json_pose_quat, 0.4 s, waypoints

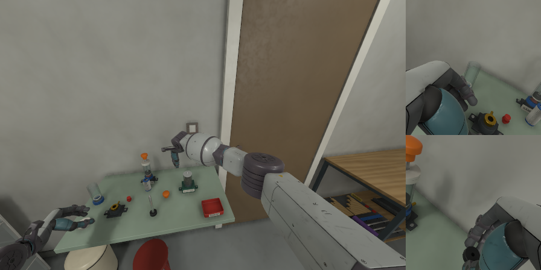R 897 215 148, -1 0 -100, 92 40 -1, 19, tips 21 35 153, 34 76 155, 9 73 154. L 516 527 138, 63 -45 -64, -58 -81 -1, 53, tips 22 -22 153, 30 -95 154, 6 -95 154. Camera 151 4 708, 91 4 -42, 4 -100 0
{"right": {"position": [0.897, 0.215, 0.148], "rotation": [0.005, -0.550, -0.835, 0.004], "gripper": 0.019, "thumb": [0.021, 0.035, 0.153], "index": [0.034, 0.076, 0.155], "middle": [0.009, 0.073, 0.154]}, "left": {"position": [0.516, 0.527, 0.138], "rotation": [0.127, 0.860, -0.279, 0.407], "gripper": 0.053, "thumb": [0.022, -0.022, 0.153], "index": [0.030, -0.095, 0.154], "middle": [0.006, -0.095, 0.154]}}

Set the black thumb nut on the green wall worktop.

{"right": {"position": [0.899, 0.217, 0.080], "rotation": [0.001, -0.701, -0.714, 0.004], "gripper": 0.004, "thumb": [0.022, 0.048, 0.149], "index": [0.032, 0.068, 0.152], "middle": [0.008, 0.068, 0.152]}, "left": {"position": [0.516, 0.527, 0.139], "rotation": [0.127, 0.860, -0.279, 0.408], "index": [0.030, -0.095, 0.155]}}
